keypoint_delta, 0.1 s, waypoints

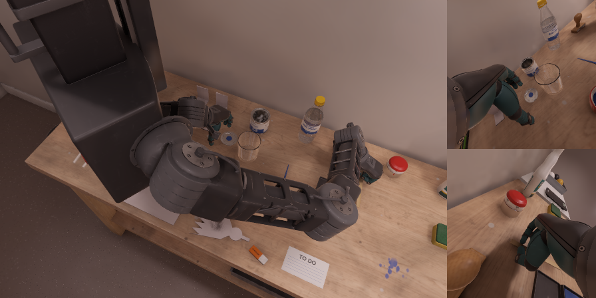R 485 969 507, 1 100 -1, 92 -1 -38, 2, tips 18 34 106, 19 56 108, 6 45 63, -10 43 56. L -9 844 607, 1 100 1, -58 1 -81, 78, tips 15 0 125, 21 -93 126, 4 -93 126, -12 -94 122. Base. Camera 979, 0 84 54, 100 0 0

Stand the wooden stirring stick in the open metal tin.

R486473497503500498495500502t500503498i500497498m500500501r500499501 L501500500501500504496501497t500500500m500500500r500500500 B500500500
